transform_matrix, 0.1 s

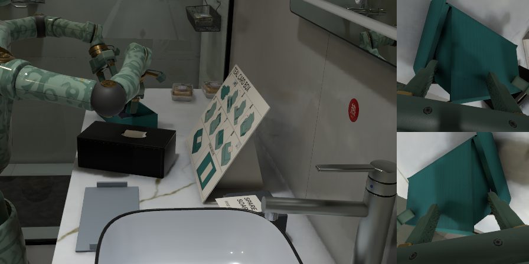R 543 -89 109, 9 54 -84, -10 -83 -55, 75. L 530 79 109, 18 -52 -83, 22 -80 55, 76. Base. Camera -16 -1657 658, 43 82 -37, 89 -45 5
right matrix: 0.990 -0.104 0.095 0.543 -0.139 -0.830 0.539 -0.089 0.022 -0.547 -0.837 0.109; gripper: 0.075
left matrix: 0.958 0.219 0.183 0.530 0.284 -0.805 -0.521 0.079 0.033 0.552 -0.833 0.109; gripper: 0.076
base: 0.000 0.000 0.000

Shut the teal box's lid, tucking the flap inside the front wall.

right matrix: 0.988 -0.076 0.136 0.540 -0.139 -0.825 0.547 -0.091 0.071 -0.559 -0.826 0.105
left matrix: 0.956 0.191 0.224 0.527 0.284 -0.804 -0.522 0.080 0.080 0.562 -0.823 0.105; gripper: 0.075
